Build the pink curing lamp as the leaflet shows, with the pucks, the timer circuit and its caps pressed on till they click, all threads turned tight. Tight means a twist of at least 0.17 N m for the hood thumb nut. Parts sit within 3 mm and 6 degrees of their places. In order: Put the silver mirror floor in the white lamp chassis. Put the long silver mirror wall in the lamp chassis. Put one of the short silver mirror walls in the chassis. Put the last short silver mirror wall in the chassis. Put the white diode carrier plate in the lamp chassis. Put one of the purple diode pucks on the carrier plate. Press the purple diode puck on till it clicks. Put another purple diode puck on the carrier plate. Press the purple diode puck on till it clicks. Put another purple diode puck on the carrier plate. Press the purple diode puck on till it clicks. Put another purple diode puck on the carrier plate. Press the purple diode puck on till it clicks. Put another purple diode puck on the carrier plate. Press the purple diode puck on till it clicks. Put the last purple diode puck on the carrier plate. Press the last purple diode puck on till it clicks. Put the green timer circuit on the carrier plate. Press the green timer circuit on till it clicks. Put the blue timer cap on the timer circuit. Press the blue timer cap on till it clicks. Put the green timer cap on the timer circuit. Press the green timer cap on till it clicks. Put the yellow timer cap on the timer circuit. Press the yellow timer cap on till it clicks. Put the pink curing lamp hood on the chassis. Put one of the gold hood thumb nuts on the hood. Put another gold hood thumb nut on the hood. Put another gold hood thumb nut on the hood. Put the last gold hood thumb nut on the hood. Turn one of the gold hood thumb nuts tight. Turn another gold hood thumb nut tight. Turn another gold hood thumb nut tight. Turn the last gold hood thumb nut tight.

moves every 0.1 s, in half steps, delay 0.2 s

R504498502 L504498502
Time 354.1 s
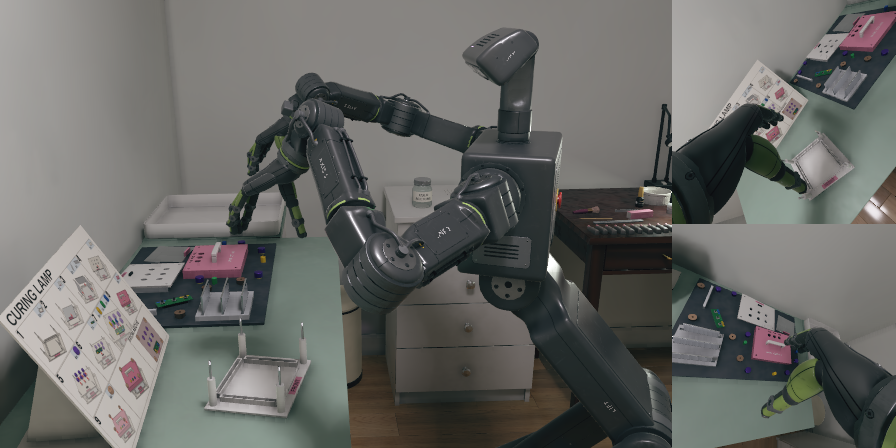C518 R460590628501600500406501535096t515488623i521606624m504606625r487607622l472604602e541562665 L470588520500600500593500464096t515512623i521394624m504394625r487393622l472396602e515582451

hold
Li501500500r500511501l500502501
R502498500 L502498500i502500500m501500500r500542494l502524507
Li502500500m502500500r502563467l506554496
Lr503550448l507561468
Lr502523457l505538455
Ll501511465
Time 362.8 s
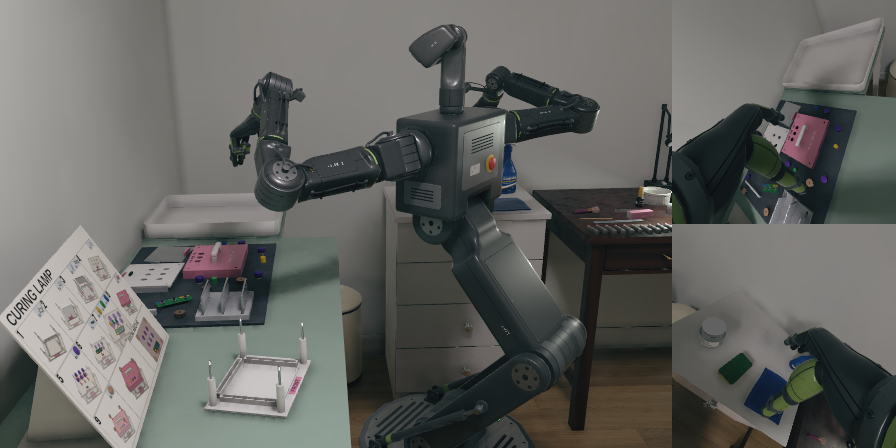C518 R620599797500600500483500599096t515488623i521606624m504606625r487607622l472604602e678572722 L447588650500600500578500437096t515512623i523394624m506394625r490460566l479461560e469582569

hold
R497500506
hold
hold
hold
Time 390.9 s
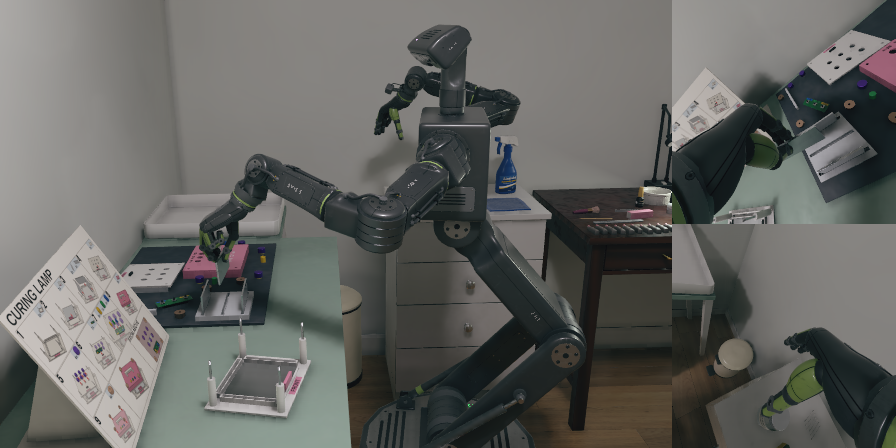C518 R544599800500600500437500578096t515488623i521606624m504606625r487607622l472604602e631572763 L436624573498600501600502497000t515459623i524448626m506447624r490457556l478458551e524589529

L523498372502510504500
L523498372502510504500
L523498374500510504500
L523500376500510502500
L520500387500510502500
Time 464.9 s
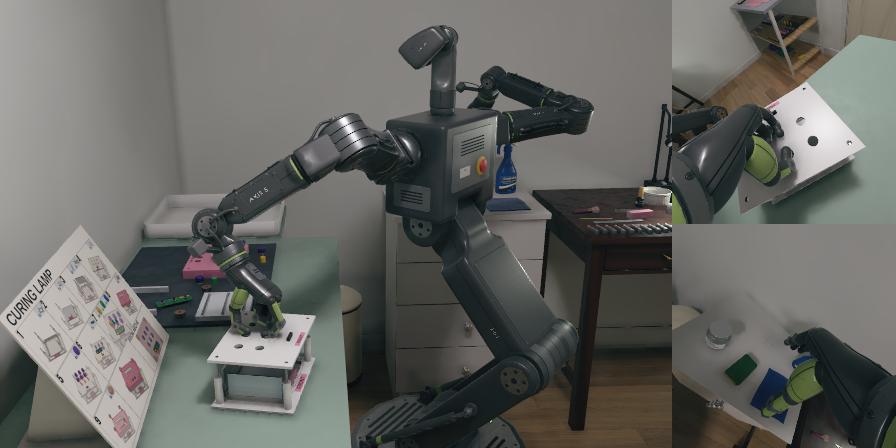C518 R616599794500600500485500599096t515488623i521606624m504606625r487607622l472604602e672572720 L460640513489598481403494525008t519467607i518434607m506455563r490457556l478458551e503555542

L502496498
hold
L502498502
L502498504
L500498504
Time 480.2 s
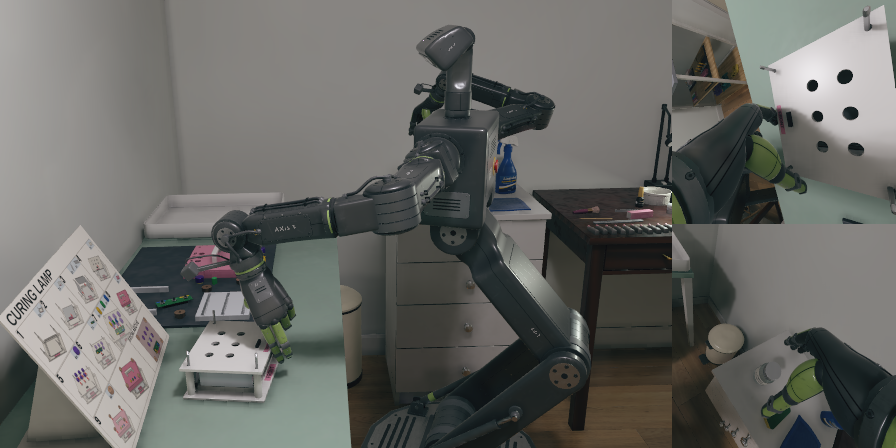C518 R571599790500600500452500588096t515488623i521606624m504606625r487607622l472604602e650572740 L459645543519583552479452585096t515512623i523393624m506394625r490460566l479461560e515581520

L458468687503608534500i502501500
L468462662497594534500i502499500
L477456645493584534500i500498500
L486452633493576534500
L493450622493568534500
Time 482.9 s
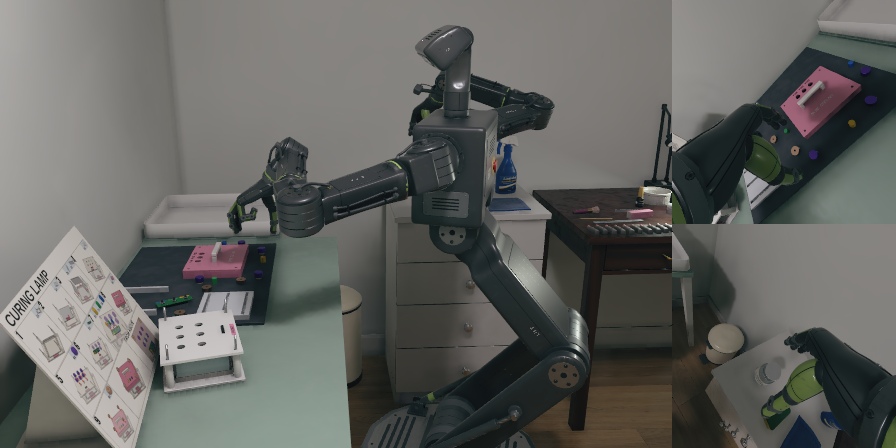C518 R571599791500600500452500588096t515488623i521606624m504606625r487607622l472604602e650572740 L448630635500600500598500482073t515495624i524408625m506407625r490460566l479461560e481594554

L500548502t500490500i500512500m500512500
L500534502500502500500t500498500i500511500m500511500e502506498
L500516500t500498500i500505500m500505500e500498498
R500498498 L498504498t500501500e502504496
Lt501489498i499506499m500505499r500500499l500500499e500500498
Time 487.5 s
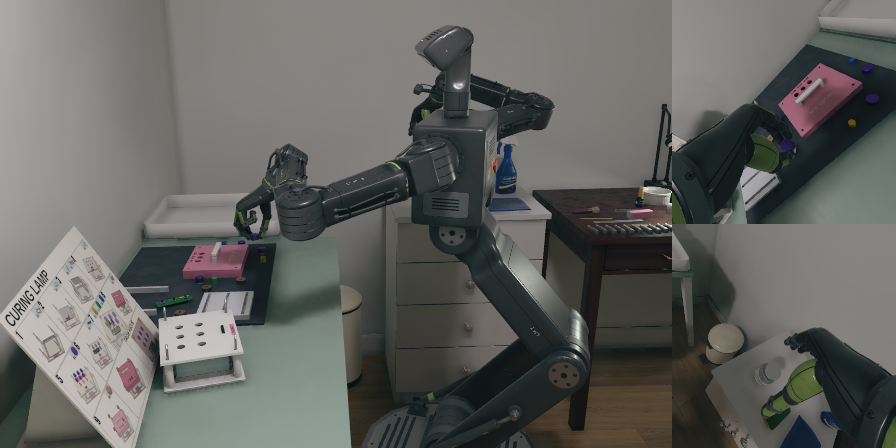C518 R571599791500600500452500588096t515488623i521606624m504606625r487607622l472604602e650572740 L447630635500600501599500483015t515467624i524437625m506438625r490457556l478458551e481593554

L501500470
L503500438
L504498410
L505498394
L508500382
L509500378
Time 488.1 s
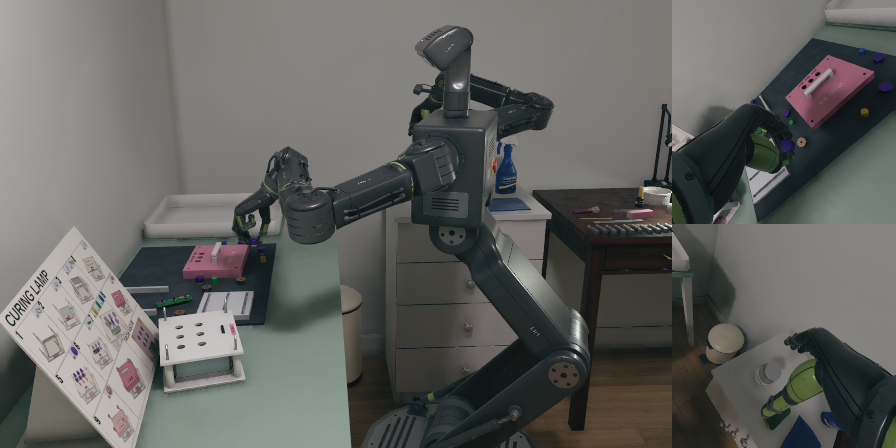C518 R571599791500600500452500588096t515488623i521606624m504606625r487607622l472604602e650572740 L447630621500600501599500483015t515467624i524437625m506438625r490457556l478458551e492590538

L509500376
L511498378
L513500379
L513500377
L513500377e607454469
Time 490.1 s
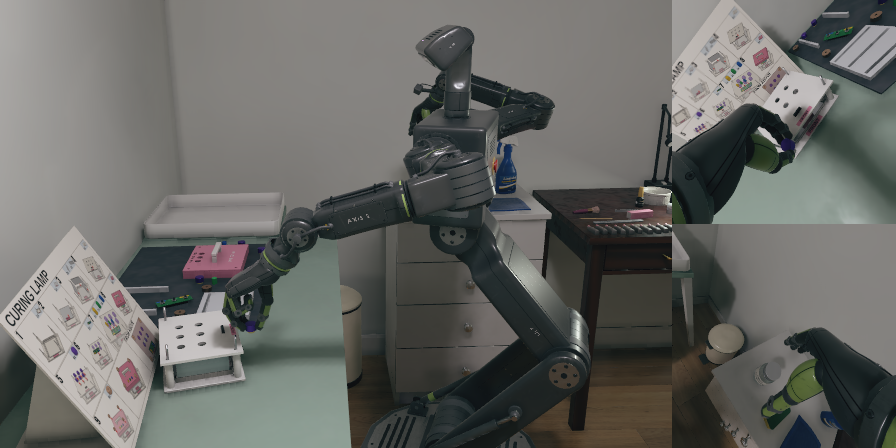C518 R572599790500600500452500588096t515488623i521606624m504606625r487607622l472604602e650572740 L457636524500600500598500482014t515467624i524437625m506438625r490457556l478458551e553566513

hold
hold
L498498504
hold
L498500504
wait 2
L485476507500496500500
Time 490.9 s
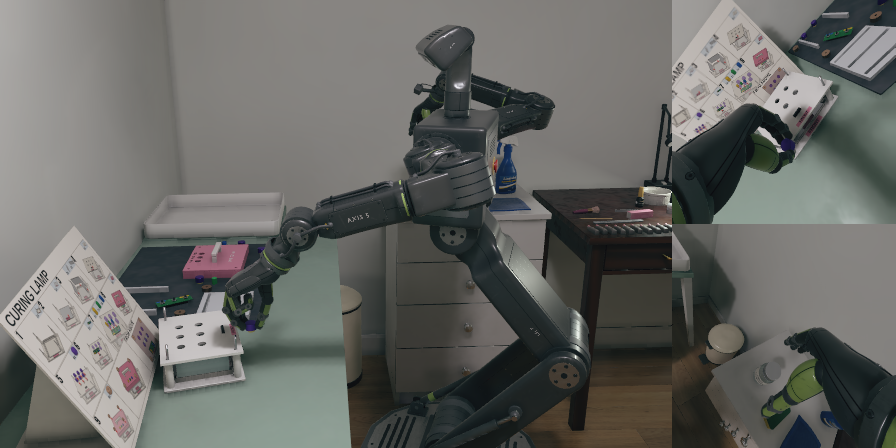C518 R572599790500600500452500588096t515488623i521606624m504606625r487607622l472604602e650572740 L457636525500600500598500482014t515467624i524437625m506438625r490457556l478458551e553566513

L467456513500490500500
L435466529500480500500
L406488542500470500500
L387500548500464500500
L383502548500462500500
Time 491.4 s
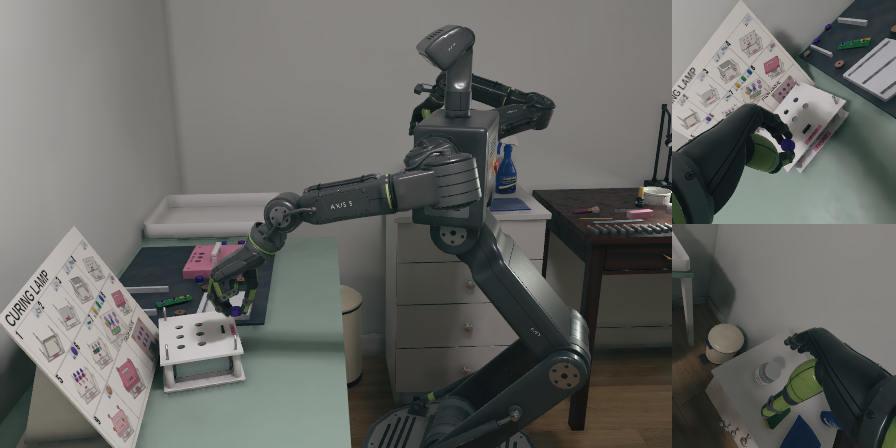C518 R572599791500600500452500588096t515488623i521606624m504606625r487607622l472604602e650572740 L444630530500600501600500497014t514467624i524437625m506438625r490457556l478458551e541568513

L394504545500464500500
L413508537500470500500
L446520523500482502500
L477532512498492502500
L494524503
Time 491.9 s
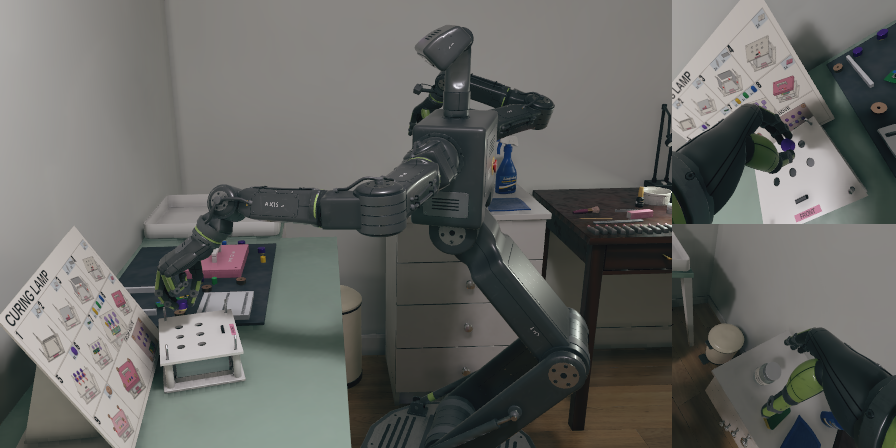C518 R571599791500600500452500588096t515488623i521606624m504606625r487607622l472604602e650572740 L419633541500600502597500525014t515467624i524437625m506438625r490457556l478458551e516581519

hold
L500500500
hold
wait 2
L500508498
L500516496
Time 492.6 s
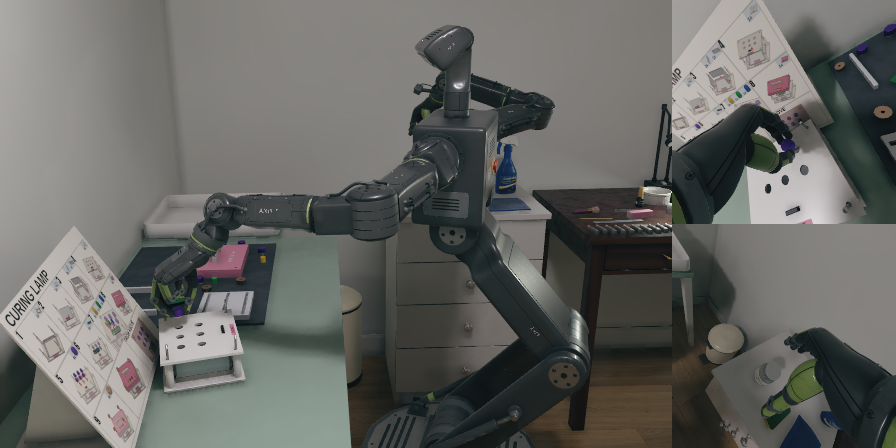C518 R571599791500600500452500588096t515488623i521606624m504606625r487607622l472604602e650572740 L419636541500600501597500526014t514467624i524437625m506438625r490457556l478458551e515582520

L500518498
L498516500
L498510502
hold
hold
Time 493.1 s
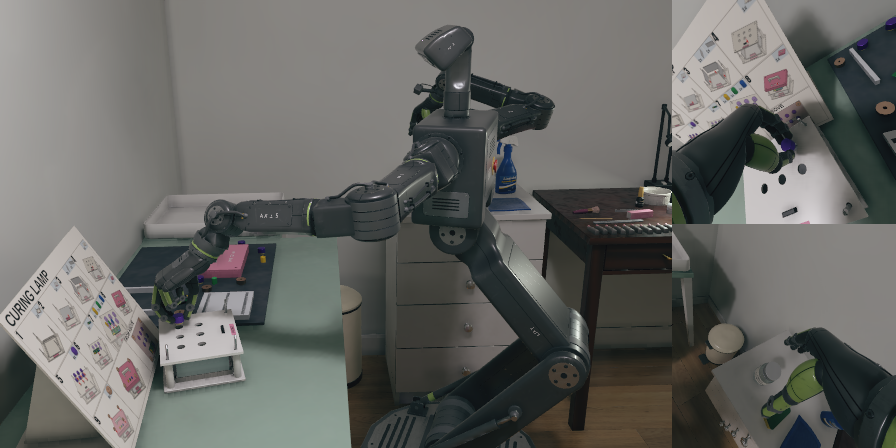C518 R571599790500600500452500588096t515488623i521606624m504606625r487607622l472604602e650572740 L419640541500600501597500526014t515467624i524437625m506438625r490457556l478458551e514582520

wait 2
Lt500490497m500505497
hold
L500500500
L500502500
L498506500
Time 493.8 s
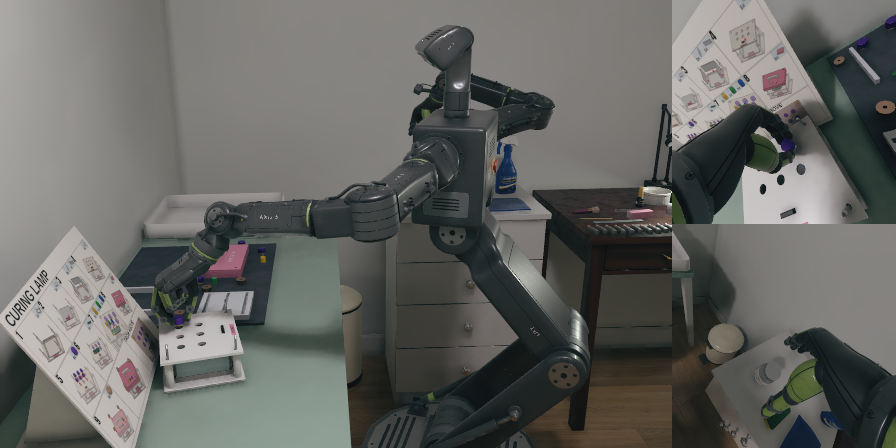C518 R571599790500600500452500588096t515488623i521606624m504606625r487607622l472604602e650572740 L419640541500600501597500526015t514467624i524437625m506438624r490457556l478458551e515582520

L498508502
L500508502
L500508502
hold
hold
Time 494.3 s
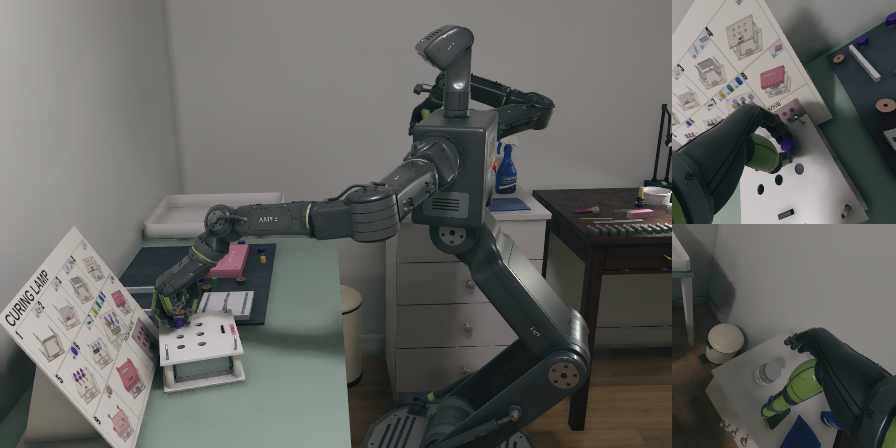C518 R571599790500600500452500588096t515488623i521606624m504606625r487607622l472604602e650572740 L419642541500600501597500526015t514467624i524437625m506438624r490457556l478458551e514583520

hold
Lt501495498i499503499m500503499
Lt500499500i500501500m500501500
Lt500502500i500498500m500498500
Lt500504500i500496500m500496500
Li500496500m500496500
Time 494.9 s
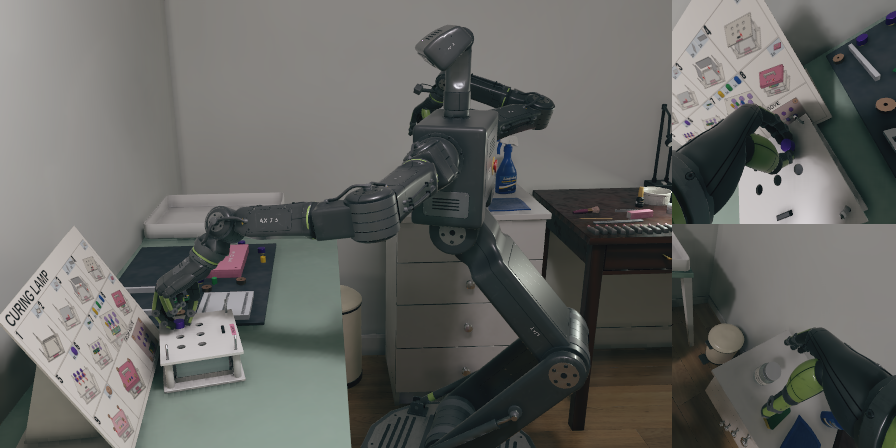C518 R571599791500600500452500588096t515488623i521606624m504606625r487607622l472604602e650572740 L419643541500600501597500526016t514468624i524437625m506437625r490457556l478458551e514583520

L498500500t500503500i500498500m500498500
Lt501502500r500501502l500501504
Lr500502506l500501503
L500494502
L500484502r500501504l500500502
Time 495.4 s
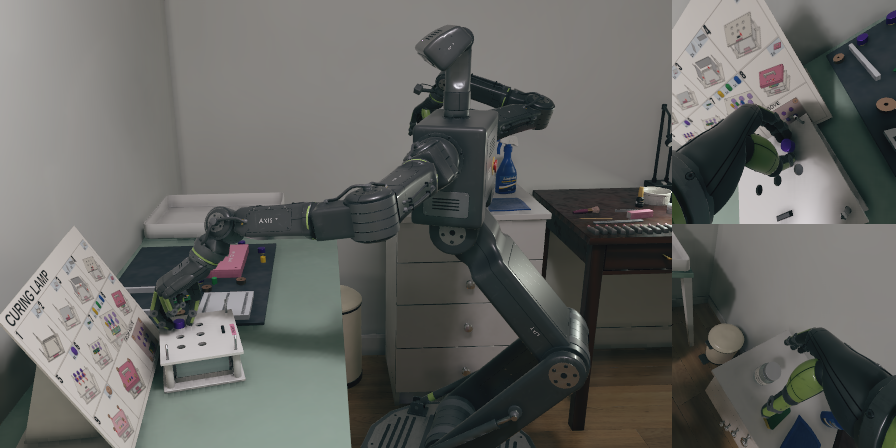C518 R571599791500600500452500588096t515488623i521606624m504606625r487607622l472604602e650572740 L419643541500600501597500526024t514472624i524433625m506434625r490458557l478459553e514583520

L500478500500500498500r500501503l500500502
L502480500502500496500r500501503
L504486498503500492500r500500502l500500502
L506490497503500484500m500500501r500500502
L508494497506500480500
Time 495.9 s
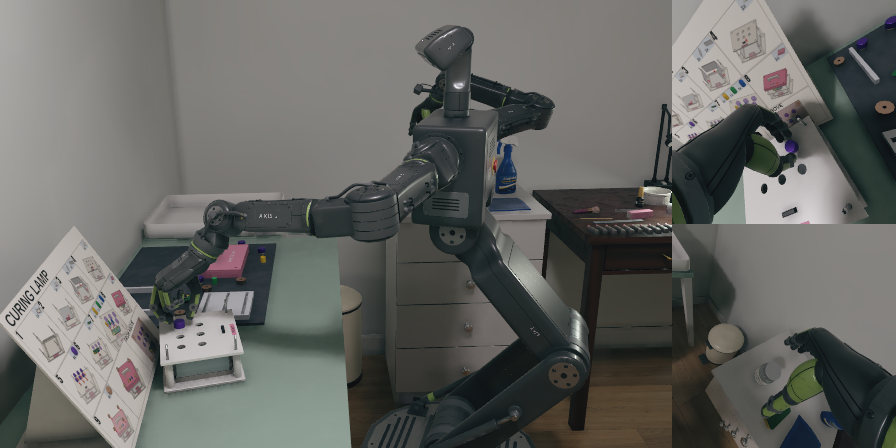C518 R571599791500600500452500588096t515488623i521606624m504606625r487607622l472604602e650572740 L419639541502600502597498526024t515473624i524433625m506434625r490460564l478459556e514582520

L510494497506500480500l501501502
L508500499503500484500r500500501
L506506499503500490500
L502514500503500494500
L500520500
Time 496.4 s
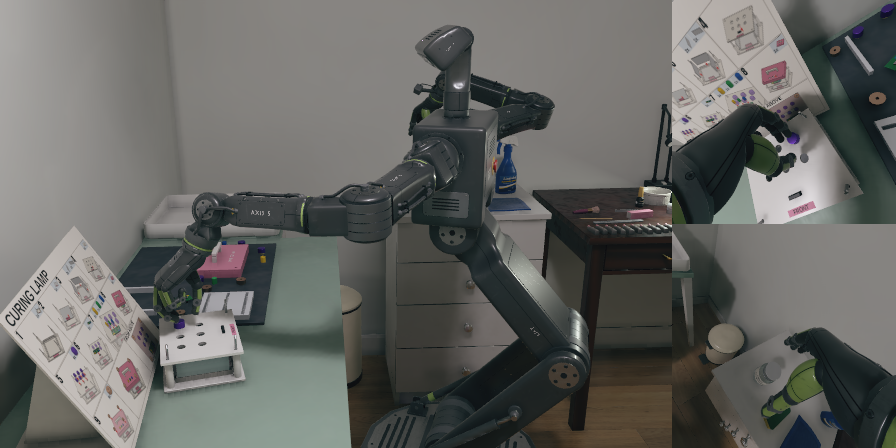C518 R571599790500600500452500588096t515488623i521606624m504606625r487607622l472604602e650572740 L422638540517598506595482526024t515473624i524433625m506433626r490460566l479460559e511583522

L500526500
L502534500
L504540500i501496502
L506548501i501494503
L508548503i501492504
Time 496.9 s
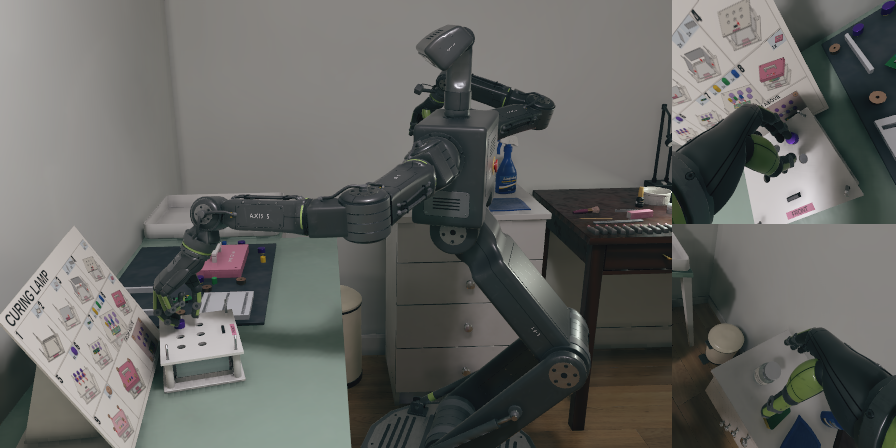C518 R572599791499600500452500588096t515488623i521606624m504606625r487607622l472604602e650572740 L422640539516598507595483526022t515473624i523438623m506433626r490460566l479461559e511584522

L510548505i502489504
L510548503i502487505
L512546499i503485505
Li503483506
L512548501i504481506
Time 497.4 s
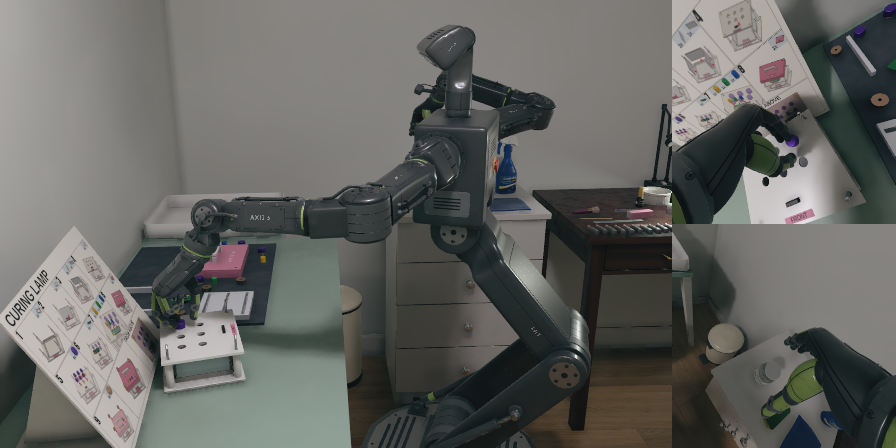C518 R572599791499600500452500588096t515488623i521606624m504606625r487607622l472604602e650572740 L421640539514599507595484526020t515473624i522441622m506433626r490460566l479461559e511584522

L512540503i504479506
L512528503i504477505
L510512503i504477504
L506496501i504478503
L502484500498502498500i503480502
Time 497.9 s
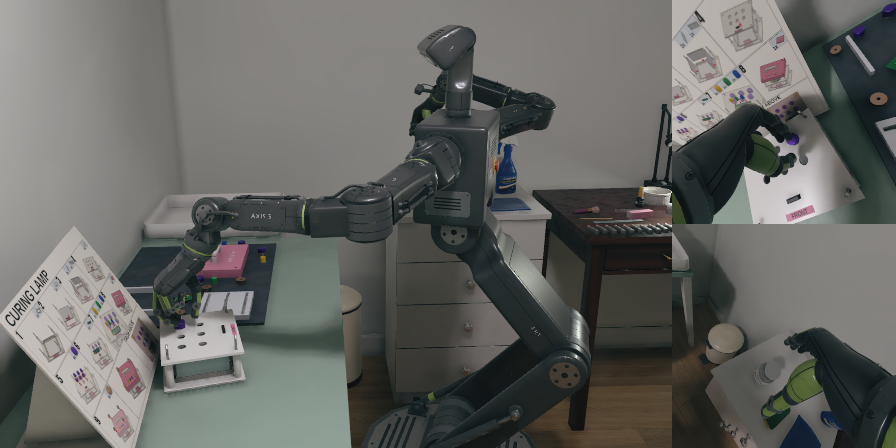C518 R572599791499600500452500588096t515488623i521606624m504606625r487607622l472604602e650572740 L422639540516599507595483526023t515473624i523437626m506433626r490460566l479461559e511584522

L500480502497500506500i502486500
L502474502495500514500i499507498
L504468500494500520500i497515498
L504470502494500520500i498514498
L502478502495500516500i499508499
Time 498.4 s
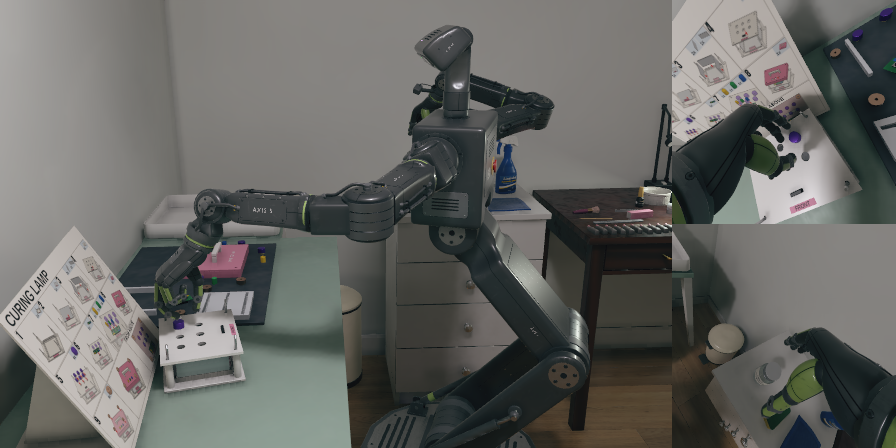C518 R571599790500600500452500588096t515488623i521606624m504606625r487607622l472604602e650572740 L423634540511599504596489526030t515473624i526422627m506433626r490460566l479461559e515581519

L500488500497500510500
hold
hold
L500500502500500500500
L500498502
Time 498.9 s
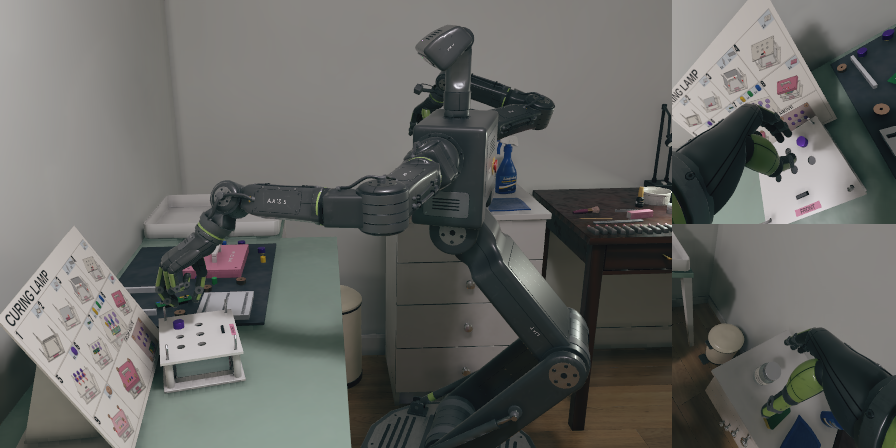C518 R571599790500600500452500588096t515488623i521606624m504606625r487607622l472604602e650572740 L423630539500600501597500526025t515473624i524433626m506433626r490460566l479461559e519579518

hold
hold
hold
L499500510500490500500t500504500i500496500m500496500
L502500522500480500500
L503498532500470500500
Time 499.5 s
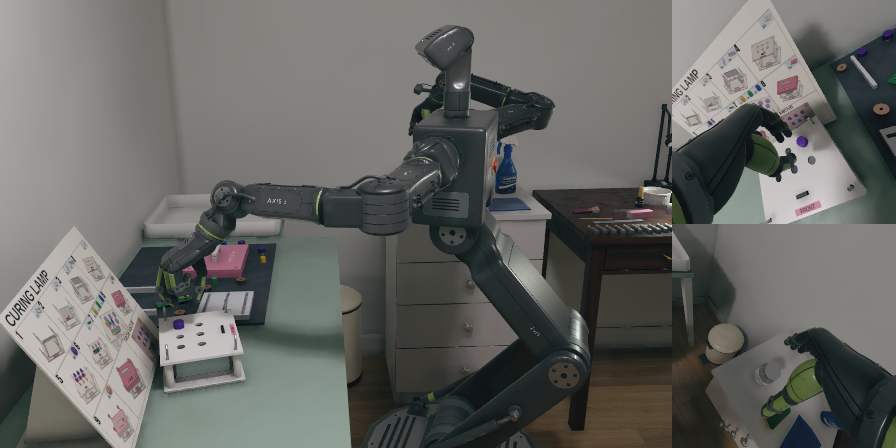C518 R572599790500600500452500588096t515488623i521606624m504606625r487607622l472604602e650572740 L423630540500600501596500529026t515474624i524432626m506433626r490460566l479461559e518579518

L505498535500464500500
L503500534500466500500
L503500532500468500500e469508515
L504500524500474500500
L502498518500482500500
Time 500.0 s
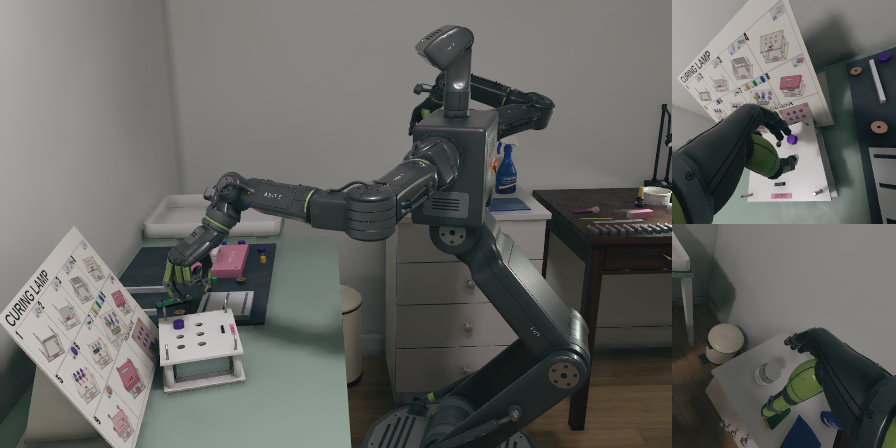C518 R571599791500600500452500588096t515488623i521606624m504606625r487607622l472604602e651572740 L425630549499600501583500556033t515477624i524429626m506430626r490460566l479461559e512582521

hold
hold
hold
hold
hold
hold
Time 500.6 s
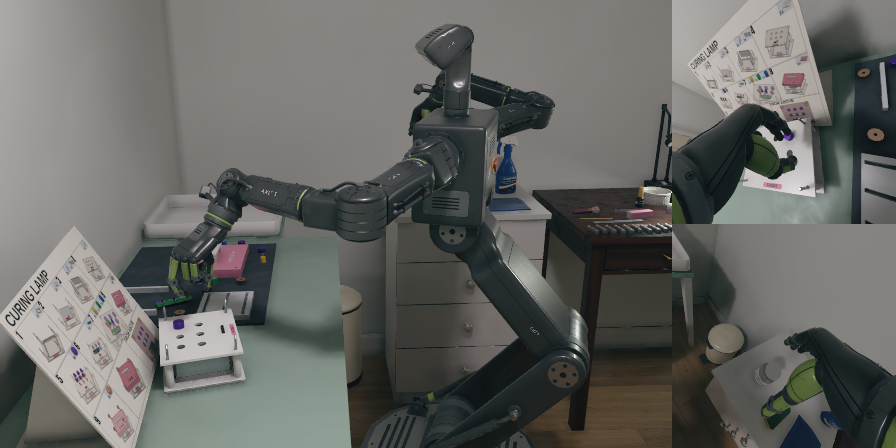C518 R571599791500600500452500588096t515488623i521606624m504606625r487607622l472604602e651571739 L425629551499600501578500563033t515477624i524429626m506430626r490460566l479461559e510583523

L500502500
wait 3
B500502496
B499507483
L498500500 B499514466
B498521451
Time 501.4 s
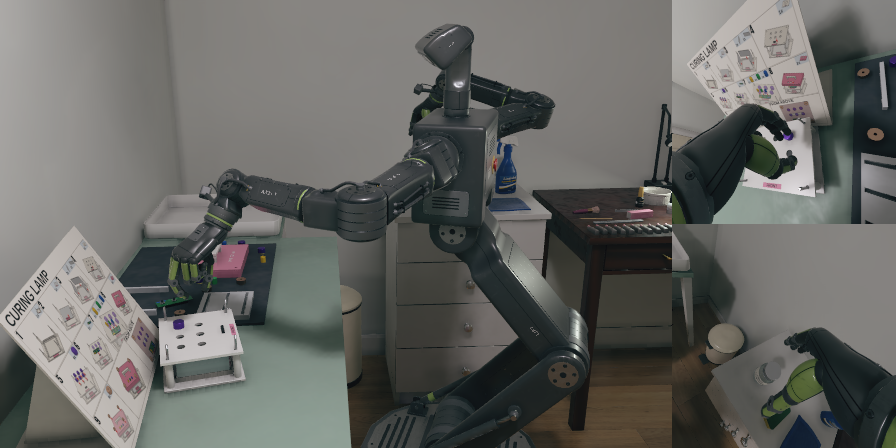C518 R573599790500600500452500588096t515488623i521606624m504606625r487607622l472604602e652571737 L424630552499600501579500562033t515477624i524429626m506430626r490460566l479461559e507583523

B498525441
B498527436
B498527436
B498524443
B498519454
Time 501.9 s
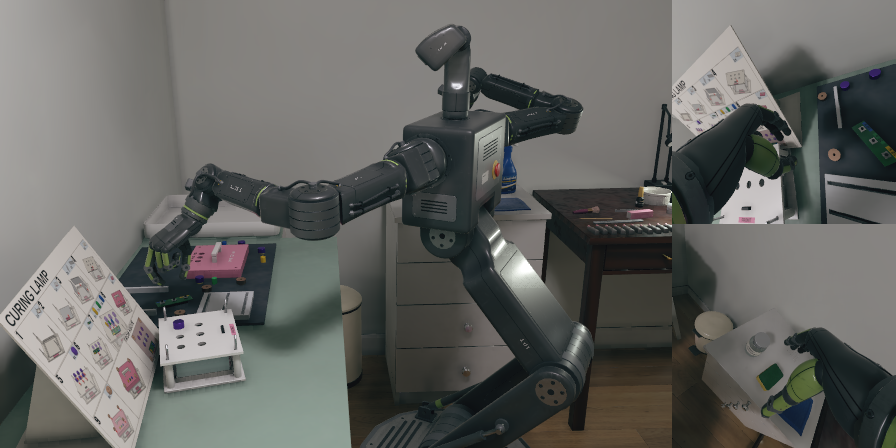C518 R600599775500600500472500596096t515488623i521606624m504606625r487607622l472604602e668571705 L406630573500600501590500544033t515477624i524429626m506430626r490460566l479461559e479583528

B499513469
B500506486
hold
hold
hold
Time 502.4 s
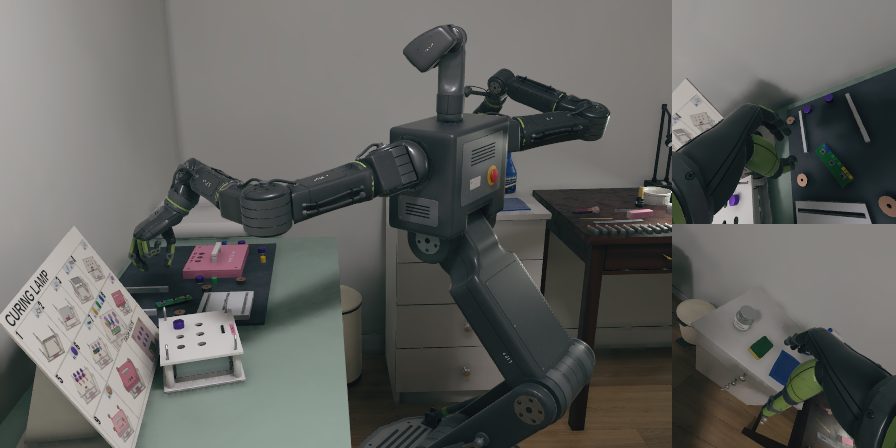C518 R615599764500600500484500599096t515488623i521606624m504606625r487607622l472604602e672572690 L396630587500600501594500533033t515477624i524429626m506430626r490460566l479461559e467583533

hold
hold
hold
hold
hold
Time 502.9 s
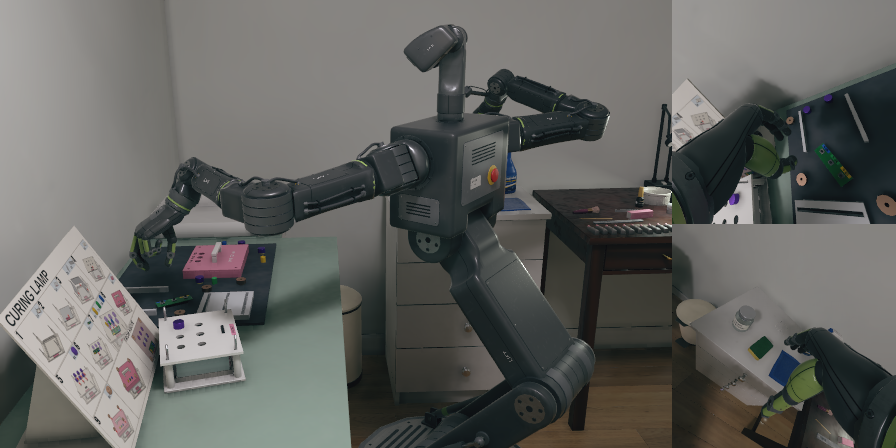C518 R615599765500600500484500599096t515488623i521606624m504606625r487607622l472604602e672571690 L397630587500600501594500533033t515477624i524429626m506430626r490460566l479461559e467583533

L476500502
L448502503
L423504505
L409506504500498500500
L405512504
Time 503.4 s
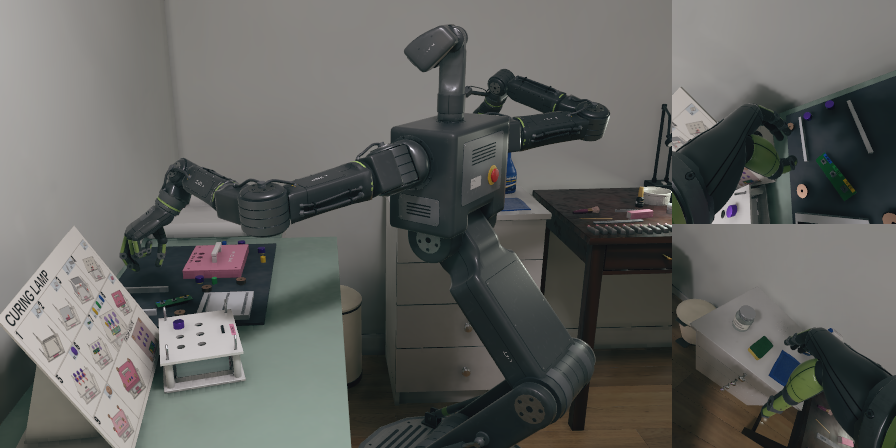C518 R615599765500600500484500599096t515488623i521606624m504606625r487607622l472604602e672571690 L387630588500600501594499533033t515477624i524429626m506430626r490460566l479461559e463585538

L409520504
L433536504498500502500
L460550503
L482550500
L494538499
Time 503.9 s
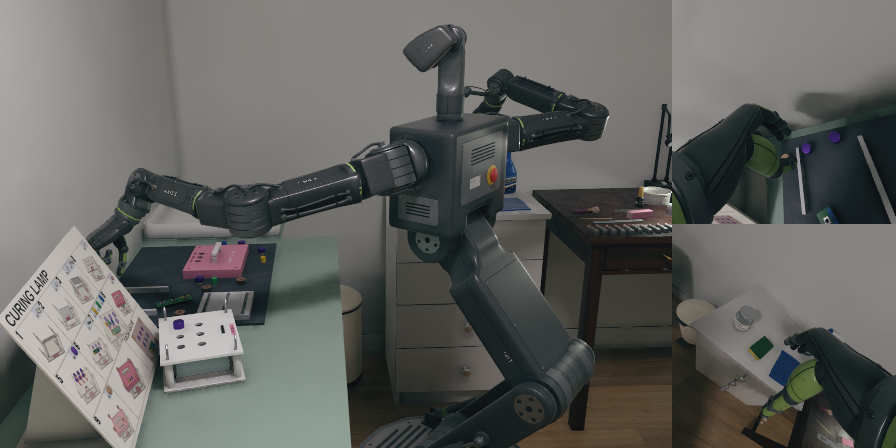C518 R614599765500600500484500599096t515488623i521606624m504606625r487607622l472604602e672571690 L367639589501600501594499534033t515477624i524429626m506430626r490460566l479461559e455591555

L500522500
hold
hold
hold
hold
L500500500
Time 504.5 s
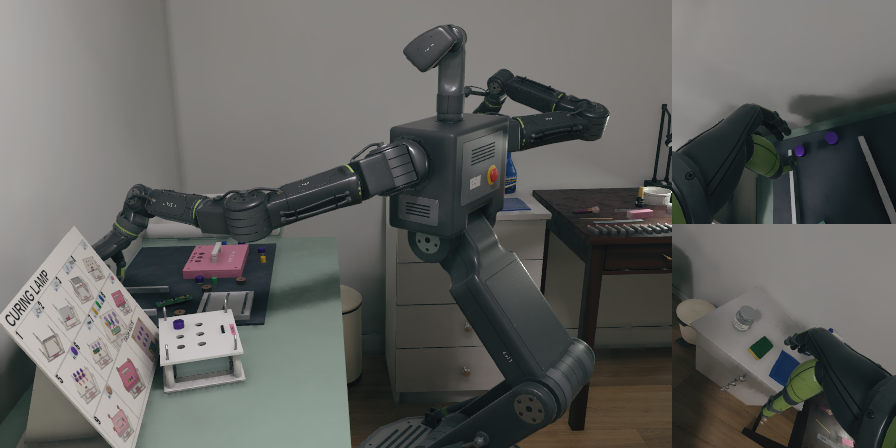C518 R614599765500600500484500599096t515488623i521606624m504606625r487607622l472604602e672571690 L366644589500600501594500534033t515477624i524429626m506430626r490460566l479461559e455593556

L500502500
L500520500500498500500
L498536500500496500500
L498538500
L498530500
L500526500
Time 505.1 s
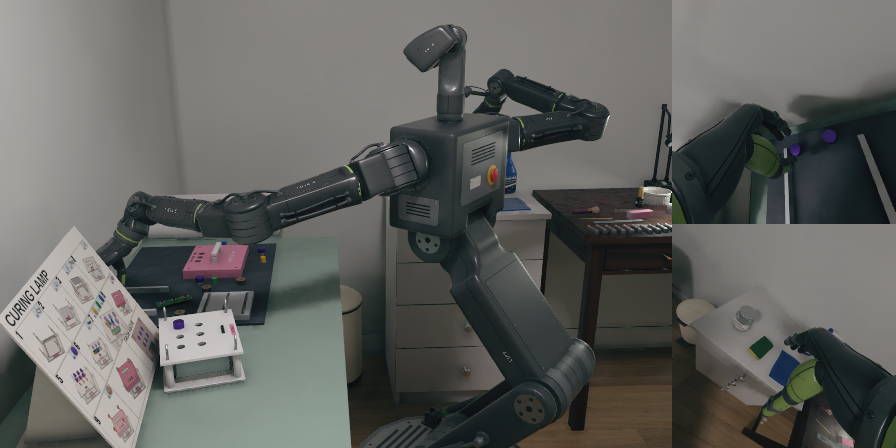C518 R614599765500600500484500599096t515488623i521606624m504606625r487607622l472604602e672571690 L366651589500600501594500535033t515477624i524429626m506430626r490460566l479461559e455596557

L502522500t500494500i500506500m500506500e498504504
L500514500e500498502
Li500507500m500506500
L500498500t500496500i499507500m500506500
Lt500496500i499507500m500506500
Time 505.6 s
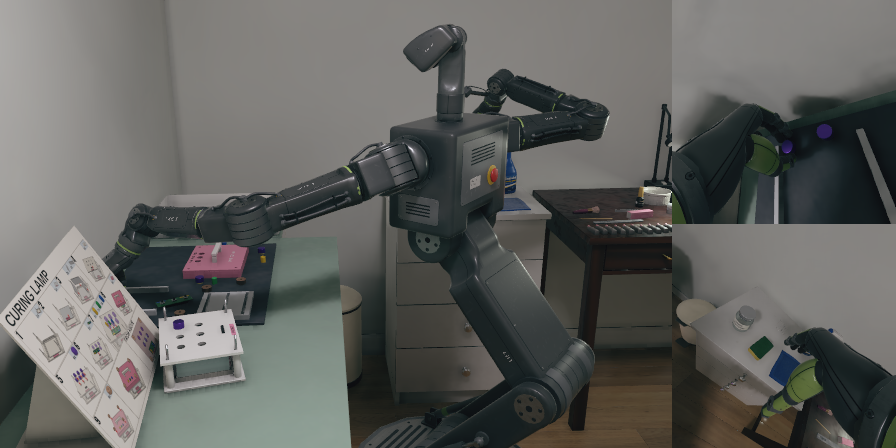C518 R614599765500600500484500599096t515488623i521606624m504606625r487607622l472604602e672571690 L365656589500600501593500535022t515472624i524435626m506435626r490460566l479461559e455597558

Lt500496500i500507499m500506499
Lt500499500i500503499m500501499
Lt501494498i499503498m500502498r500500499
Lt501489496i499504498m500504498r500500497l500500498
Lt502486496i499506498m500505498
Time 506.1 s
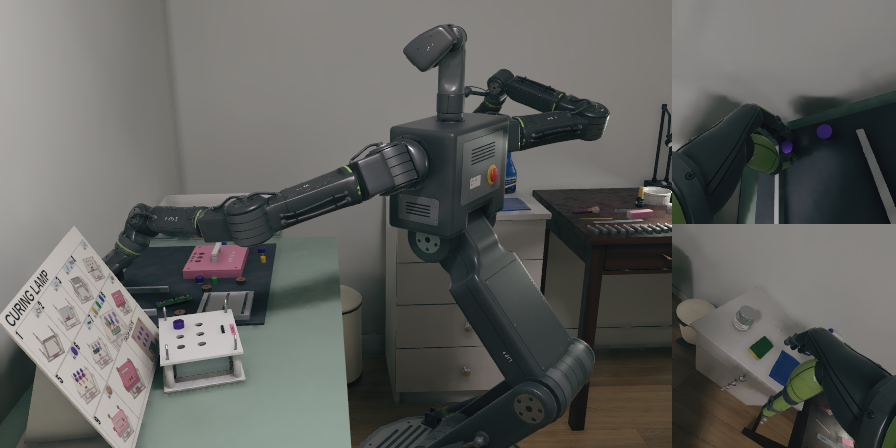C518 R614599765500600500484500599096t515488623i521606624m504606625r487607622l472604602e672571690 L366656589500600501593500535016t514471625i524440626m506440625r490460566l479461559e455597558

L500498500r500500497l501500497
L500492500t501489497r500500497
L500484500i498507498r500500497l501499498
L500466500r500500497l500500498
L500448500
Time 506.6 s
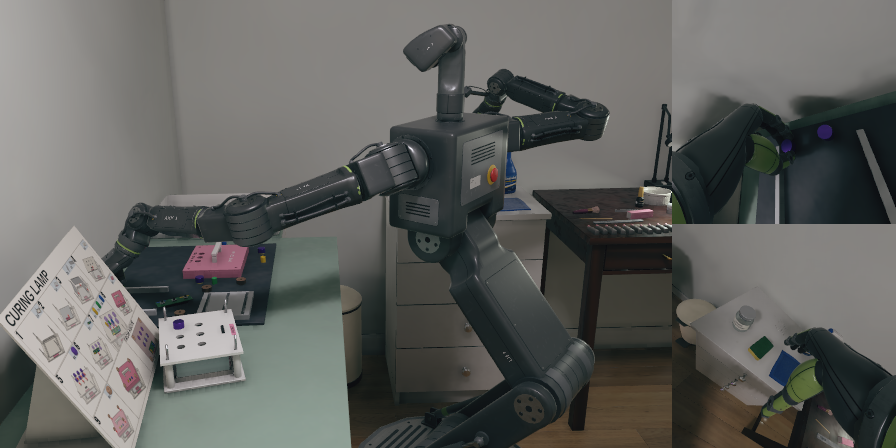C518 R614599765500600500484500599096t515488623i521606624m504606625r487607622l472604602e672571690 L365654589500600501593500535014t515469624i524440626m506440625r490460561l479460556e455596558

L502426500r500500497l500500498
L508410497
L534414479500504500500
L564432459500510500500r499499499l500499498
L588462439500512500500
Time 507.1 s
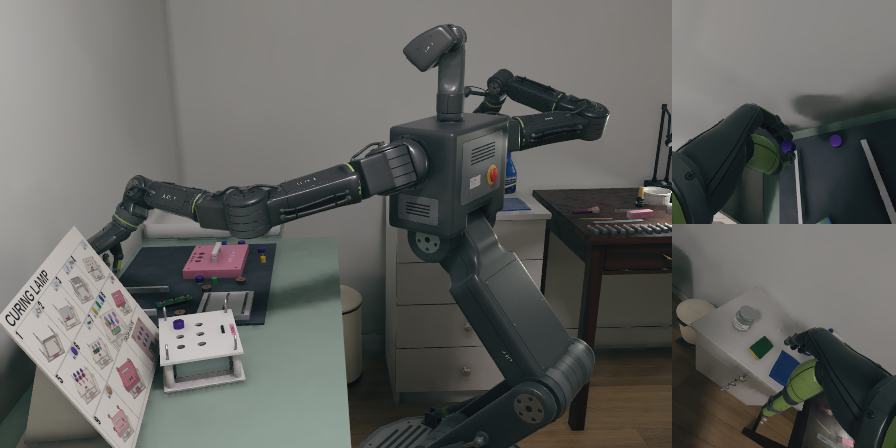C518 R614599765500600500484500599096t515488623i521606624m504606625r487607622l472604602e672571690 L368635587499600501594500534015t515469624i524439626m506440625r491460558l479460553e456590551

L600488432500514498500
L604500431500516498500r500499499l500499499
L604502433500516498500
L604502433500514498500e599430422
L600500434500514498500r500498499e604434437
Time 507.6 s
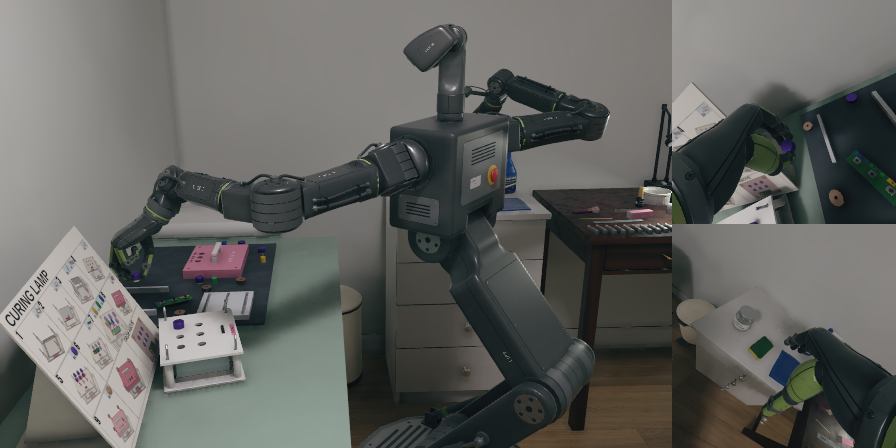C518 R615599764500600500484500599096t515488623i521606624m504606625r487607622l472604602e672571690 L394630569499600500598501522015t515469624i524439626m506440625r490459557l478458551e477576523

L591500442502514498500e598444452
L579502451500512498500e587450467
L557502463500508498500
L538502473500506498500
L519500488500504498500
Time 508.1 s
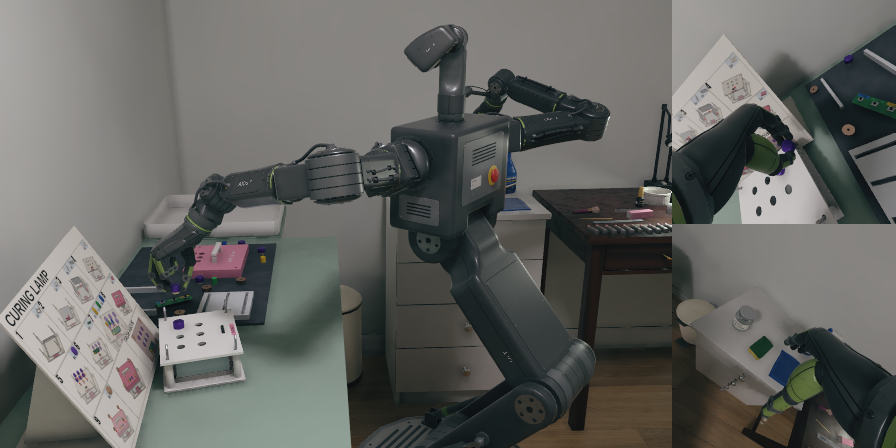C518 R615599764500600500484500599096t515488623i521606624m504606625r487607622l472604602e672572690 L417630554499600500599501511015t515469624i524439626m506440625r490457556l478458551e501561511

L506500497
hold
hold
hold
B501497505
B502487519
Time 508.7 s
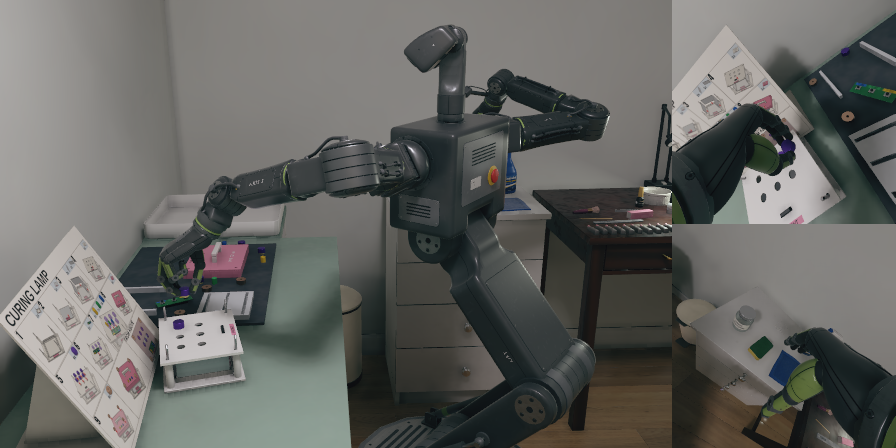C518 R615599765500600500484500599096t515488623i521606624m504606625r487607622l472604602e672572690 L420630552500600501600500509015t515469624i524439626m506440625r490457556l478458551e504559510

B505475537
B507467549
B508466551
B506471542
B504482526
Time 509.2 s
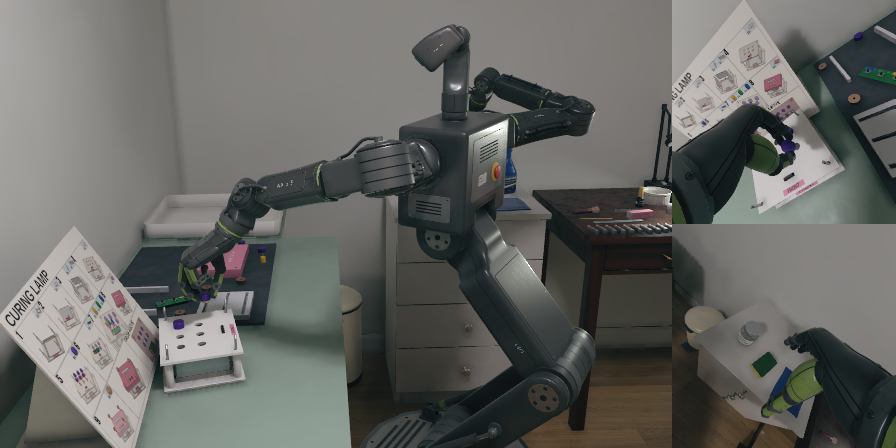C518 R601599782499600500470500596096t515488623i521606624m504606625r487607622l472604602e667572716 L437630545500600500597500522015t515469624i524439626m506440625r490457556l478458551e526559514

hold
hold
hold
hold
hold
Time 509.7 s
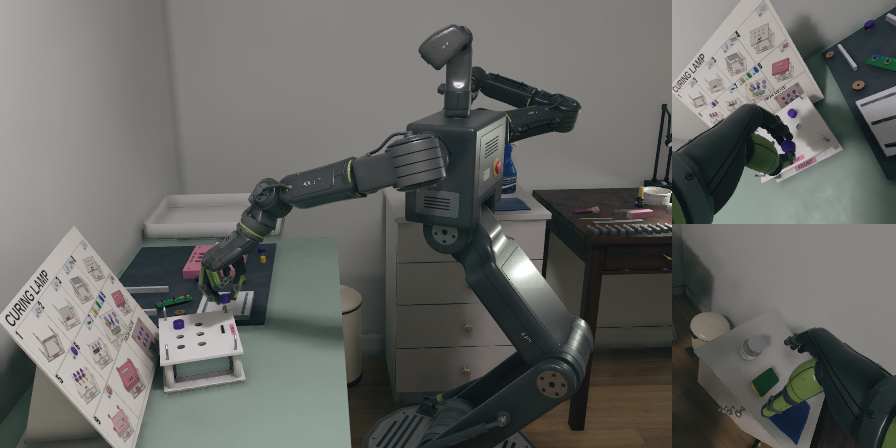C518 R594598786500600501466499594096t515488623i521606624m504606625r487607622l472604602e665572724 L442631541500600501596500527015t515469624i524439626m506440625r490457556l478458551e532559517

hold
hold
hold
hold
L477500486
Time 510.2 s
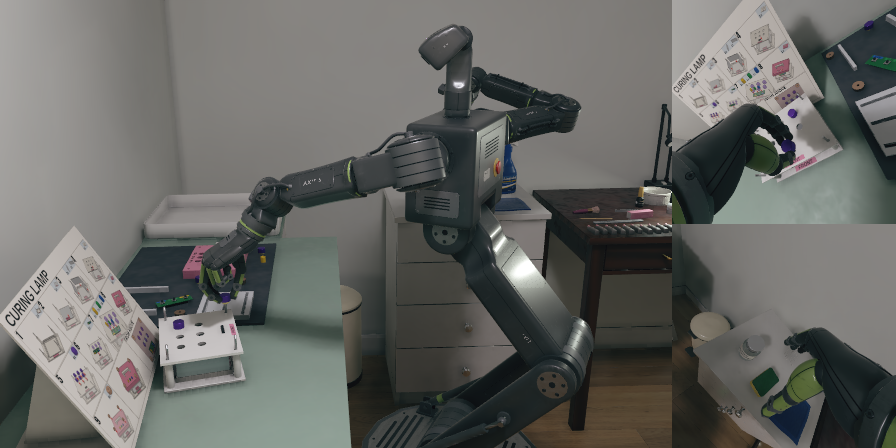C518 R595599787500600500466500594096t515488623i521606624m504606625r487607622l472604602e665572724 L442630543500600500596500527015t515469624i524439626m506440625r490457556l478458551e532559517

L454500474
L437500464
L429502458
L431506458
L443514463500502500500
